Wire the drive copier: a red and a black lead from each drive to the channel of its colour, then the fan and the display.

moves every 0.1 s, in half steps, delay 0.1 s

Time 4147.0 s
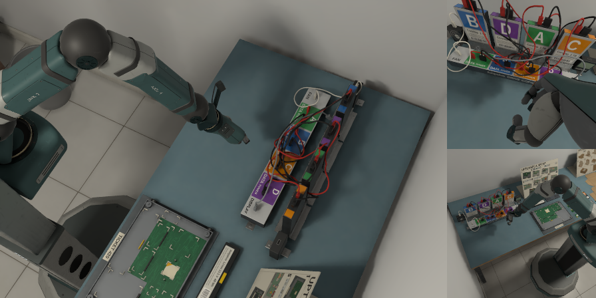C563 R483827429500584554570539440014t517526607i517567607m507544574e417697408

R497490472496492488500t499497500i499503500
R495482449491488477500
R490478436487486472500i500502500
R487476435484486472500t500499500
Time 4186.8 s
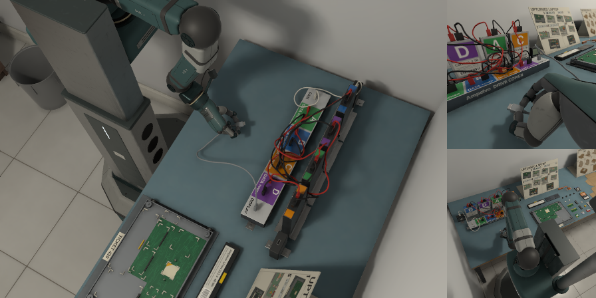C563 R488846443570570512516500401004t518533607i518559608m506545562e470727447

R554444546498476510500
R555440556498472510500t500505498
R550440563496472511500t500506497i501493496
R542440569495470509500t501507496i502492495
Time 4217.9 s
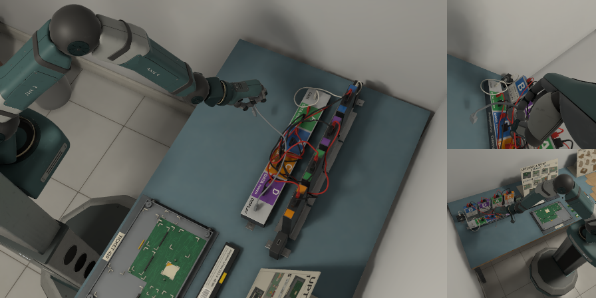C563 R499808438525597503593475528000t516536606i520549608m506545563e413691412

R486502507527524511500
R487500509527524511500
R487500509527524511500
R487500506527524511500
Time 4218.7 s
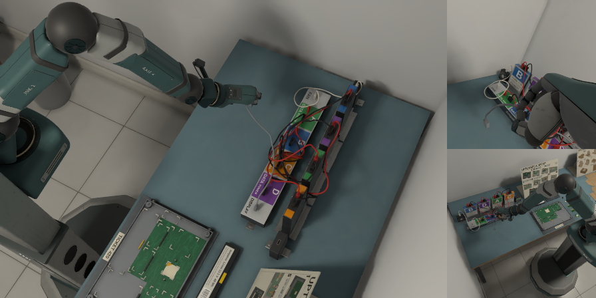C563 R494808442516592535598489484000t516536606i520549608m506545563e411690413

R480508509525524512500
R470516513521518510500
R460526513515510507500
R460536506507504503500
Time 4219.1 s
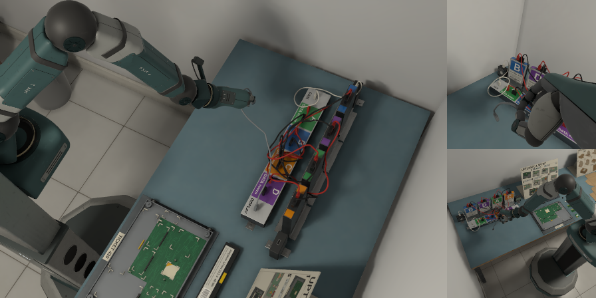C563 R488811445515587547596499471000t516536606i520549608m506545563e411690414

R464542493
R470542484500502500500
R475540478
R476540475500504500500
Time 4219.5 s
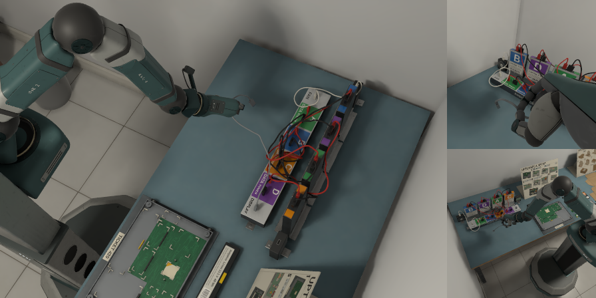C563 R481820442516587548595500469000t516536606i520549608m506545563e415694415

R479538473500504500500
R479536473500504500500
R479536473500504500500
R479534473500504500500
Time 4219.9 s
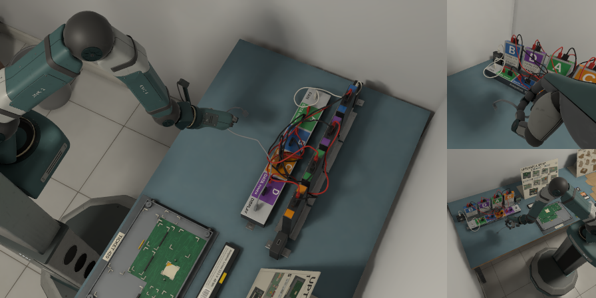C563 R476828436517586547594500466000t516536606i520549608m506545563e418699413

R480534475500504500500
R482534474500504500500
R481534476500504500500
R483532478500504500500
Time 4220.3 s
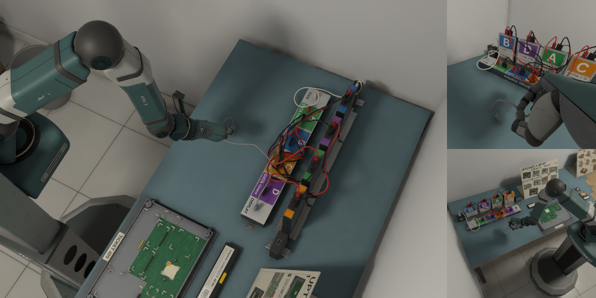C563 R472836431519587547593500463000t516536606i520549607m506545563e422705412

R484530477500504500500
R484530477500504500500
R484530480500504500500
R484530480500504500500
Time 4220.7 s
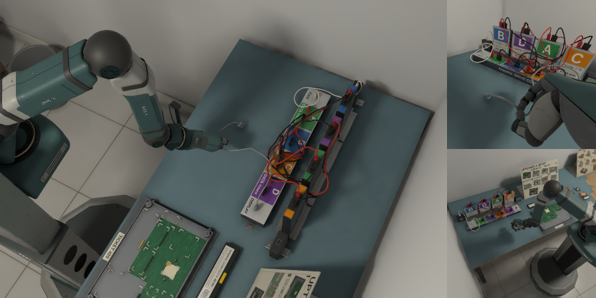C563 R469842427520586546592500461000t516536606i520549607m506545563e425710410

R484528480500504500500
R484526480500504500500
R482524481500504500500
R483524482500504500500
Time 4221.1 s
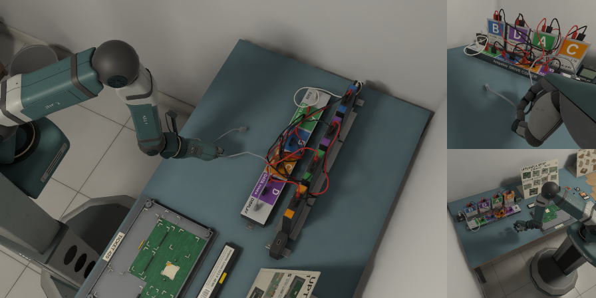C563 R465848422522586545591499458000t516536606i520549607m506545563e428716408

R482524481500504500500
R484522480500504500500
R484520480500504500500
R485518481500504500500
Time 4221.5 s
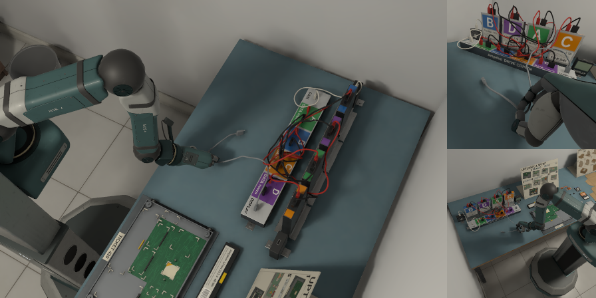C563 R462852418523586545589499455000t516536606i520549607m506545563e430721406

R486518483500504500500
R492510488
R497504495
hold
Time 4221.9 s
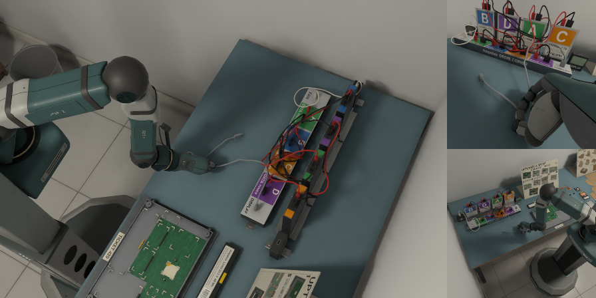C563 R460855416524586544589499454000t516536606i520549607m506545563e431724405

hold
R494506492500502500500
R488512486500504500500t502509496i502491494
R490510490t502504498i501498497m500500502
R495504496t501495501i499512500m500500504
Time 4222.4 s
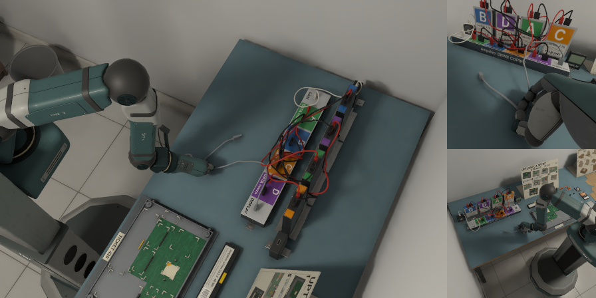C563 R458857414524586544588500452000t516536606i520549608m506545563e431726403

Rt500489501i497520500m500498508
Rt500487500i496521500m500499509
Rm500499507
Ri499505500
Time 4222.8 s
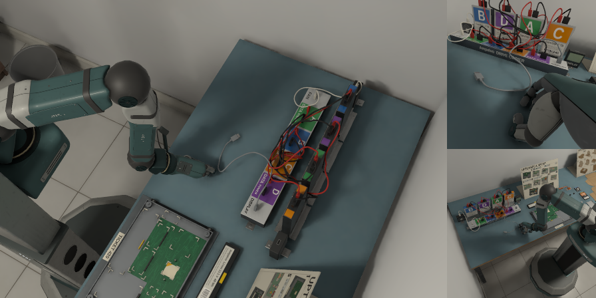C563 R458857414525586544588499452015t517525607i517569607m506543572e431726403

Rt500499500
hold
hold
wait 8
R499486498
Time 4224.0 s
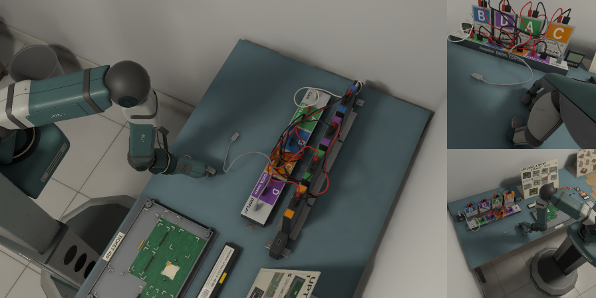C563 R458857414525586544588499452018t517523606i517571608m506543574e431726403

R501470497
R507454503501500502500
R514446510
R529434521500496500500
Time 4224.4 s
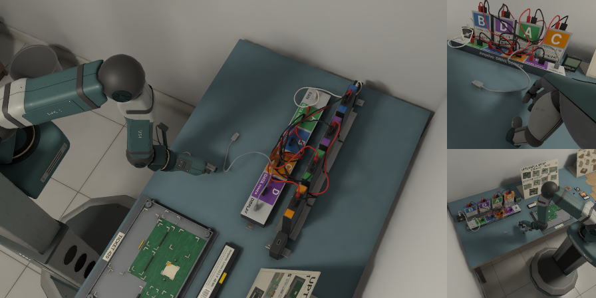C563 R460848415524586544588500452018t517523606i517571608m506543574e428716403

R543426534498492501500
R553426546498490501500
R562430552500490500500
R575444556500490500500
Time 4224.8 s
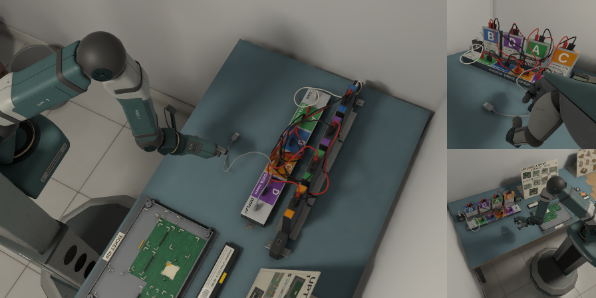C563 R470833423521587545591500458018t517523606i517571608m506543574e421701407

R578460553500492500500
R553480534
hold
hold
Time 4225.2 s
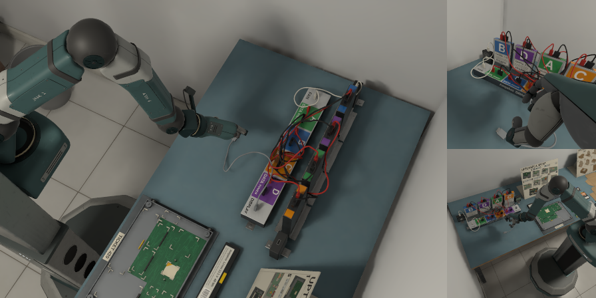C563 R481828430519587546592501461018t517523606i517571608m506543574e419699410

hold
R498500501500500500500
hold
R501512502503502505500t500501500i500499500
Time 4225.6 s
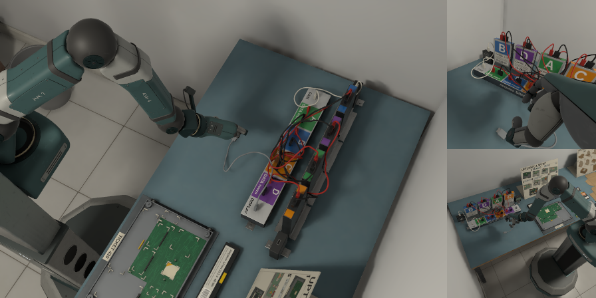C563 R481828431519587546592501461018t517523606i517571608m506543574e419699410

R505534504507508514500t500504499i500496499m500500499
R507550507507512522500t500501500i500499500m500500501
R507552507509514523500t500504499i500496499m500500499
R505550507509516523500t500499500i500499500m500500501
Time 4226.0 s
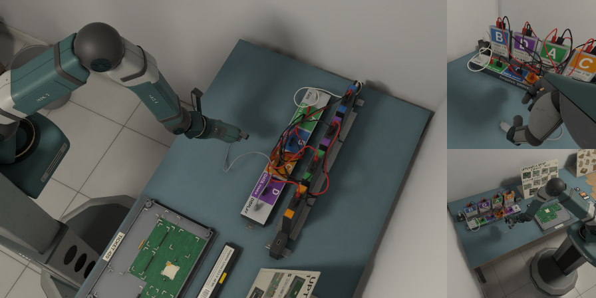C563 R482837432511586550588515455015t517526606i517569607m506543574e422705411

R501548504509516523500t500503499i500496499m500500499
R499544503505514521500t500499500i500499500m500500501
R501538502504512517500t501503499i501496499m500500498
R501524502502508511500t500500501i500500501m500500501
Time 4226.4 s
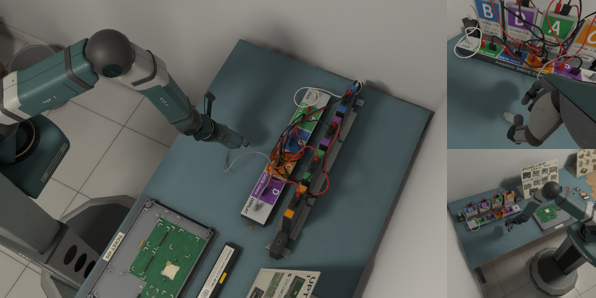C563 R482846433503585553579530447012t517527605i518566607m506543574e425712412

R500510500t500503500i500497500m500500499
Rt500499501i499502501m500500501
R499500498500500500500
R500500500
R501512504
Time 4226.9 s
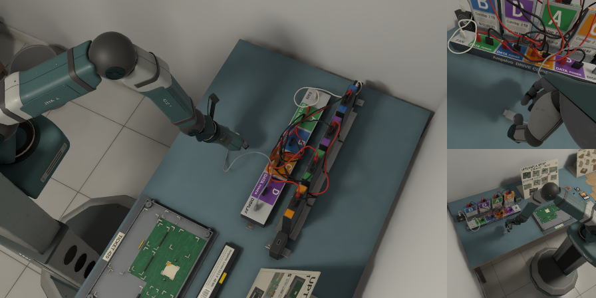C563 R481847433502584553578532446012t517527606i517566607m506543574e426713412

R501534512
R500546514503500501500
R499542513
R498526508
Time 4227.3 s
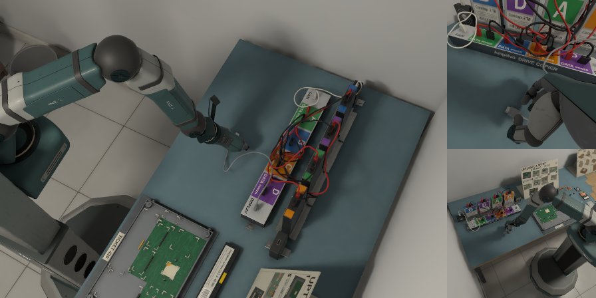C563 R482854436502584554578533446012t517527606i517567608m506543574e428720414

R499510503
hold
R499506503
Rt500505500i500497501
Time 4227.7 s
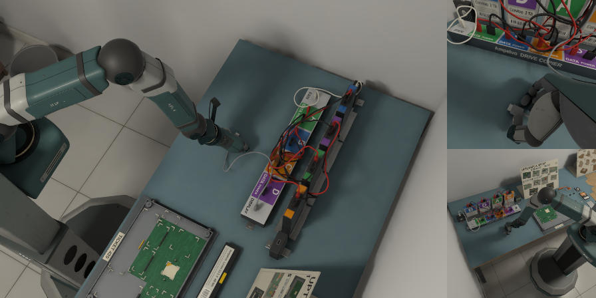C563 R482856436503584554578532446011t517527606i518565607m506543574e428721414

Ri500497501
Ri500497501
Rt500503500i500496501
Ri500496500
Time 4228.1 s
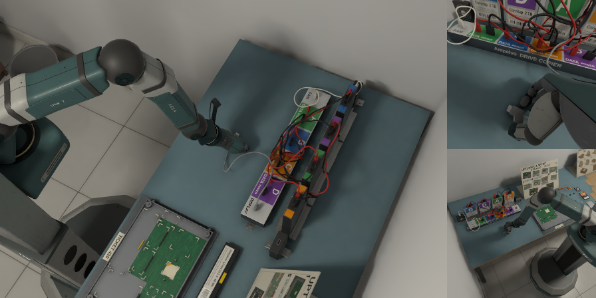C563 R482856436503584554578532446005t517532606i518562607m506543574e428721414

Rt500498500i500496500
Rt500496500i500495500
R496504505
Ri500496500
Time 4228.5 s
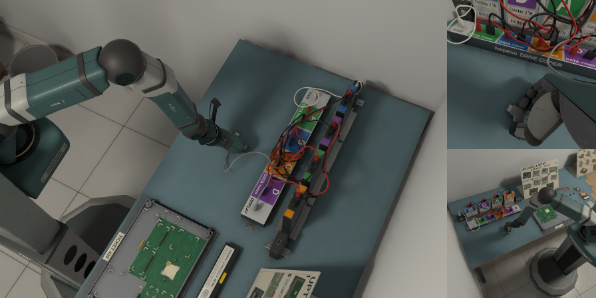C563 R482856436502584554578532446004t517530606i519557608m506543574e428721414

Ri500496500
Rt500501500i500500501
Rt500503499i500499499m500500499
Rt501506498i501497498m500500497
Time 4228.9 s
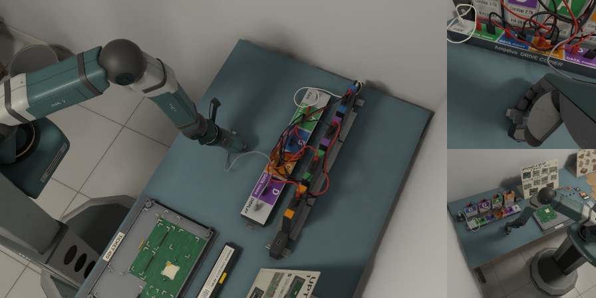C563 R482857436502584554578533446003t517530606i519553608m507543574e428721415

Rt501507498i501495497
Rt501506498i501495498m500500497
Rm500500497
Rt500504499i500497499m500500497
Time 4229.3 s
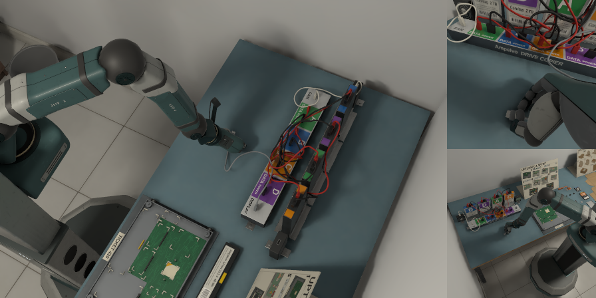C563 R482857436502584554578533446000t518536604i520549605m507543570e428721415

Rt500504499i500496499m500500497
Rt500504499m500500497
Rt500505499m500500497
Rm500500497
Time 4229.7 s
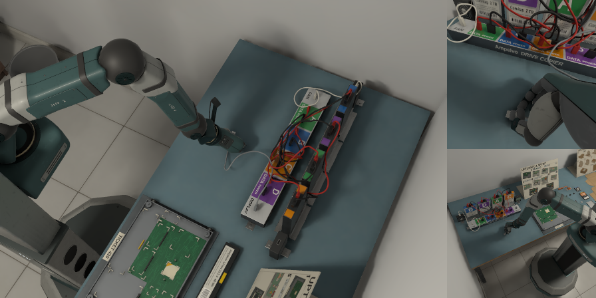C563 R482857437502584555578533446000t518537605i520548606m507543567e428721415

Rt500504499i500498499m500500497
Rt500501500i500500501m500501498
Ri500501500m500501501
Ri500501500m500501503
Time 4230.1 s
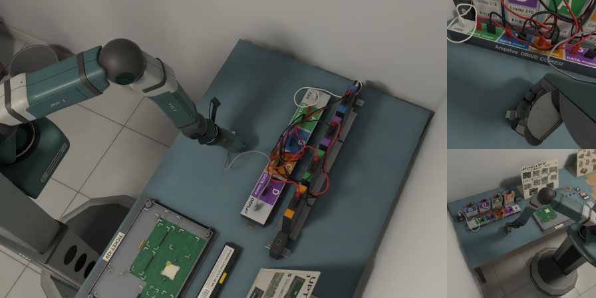C563 R482857436502584555578533446000t518538605i520549607m507544563e428721415

Ri500499499m500500504
Rt500504498i500496498m500500502
Rt500506498i501495497m500500499
Rm500500497
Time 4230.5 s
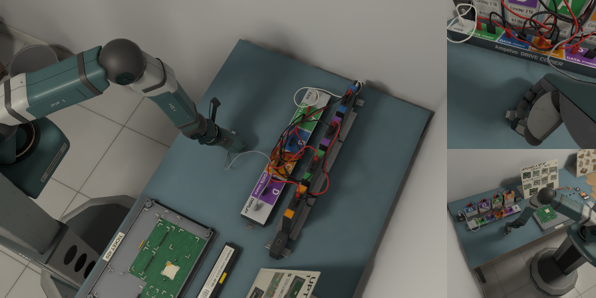C563 R482857436502584554578533446000t518538605i520549606m507544567e428721415

Ri501496498
Rm500501498
hold
Rt500504498m500501499
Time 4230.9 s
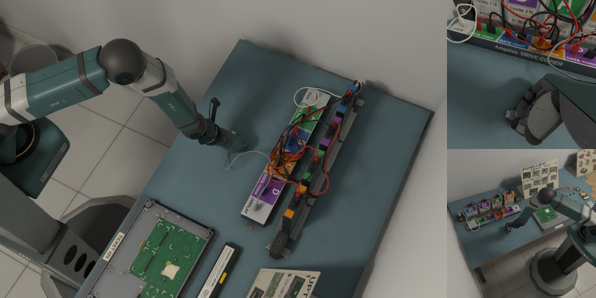C563 R482857436502584554578533446000t518538605i520549607m507545564e428721415

Rt500500499i500501499m500500501
Rt500493502i499510501m499499506
Rt499489501i498518502m499498510
Rt499487502i497518501
Rt499490502i498514501m500500506
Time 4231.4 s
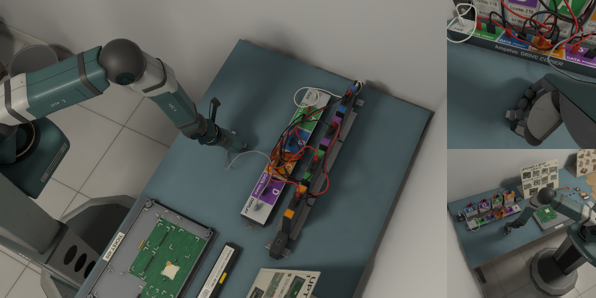C563 R482857436502584554578533446004t518531606i520559607m506543571e428721415

Rt500496500i498510501
Ri497508501
Rt500501499i497507502
Ri497507502
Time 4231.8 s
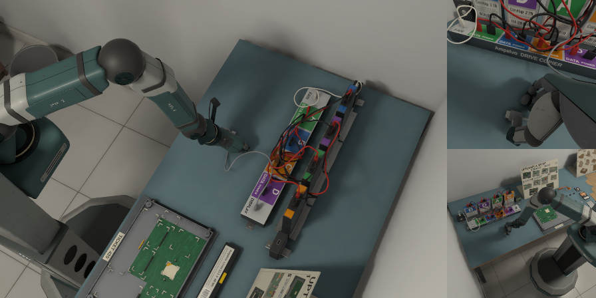C563 R482856436503584554578532447015t517525607i518567606m506544574e428721414

hold
hold
Ri498506502
hold
Ri498506503
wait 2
R498500504498492489500i498505502
R497492502493482478500
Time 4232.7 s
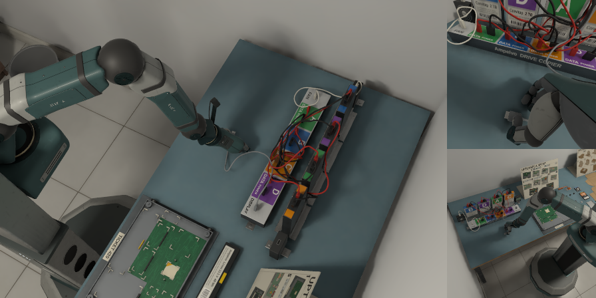C563 R482856436503584554579531447015t517526606i517569608m506544574e428721414

R497482502491478472500i498502501
R496474498491480472500i500497499
R491464487491484472500i501495498
R485452474490488475500
